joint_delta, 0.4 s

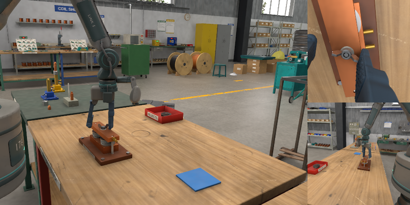R joints -6 33 124 -1 23 100, 468 44 98, 0 0 -100, 100 -7 0, 60. Torso joints 253. Base. Camera 444 -904 432, 20 95 -25, 98 -20 2

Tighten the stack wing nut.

R500497492500512499499 B500500500
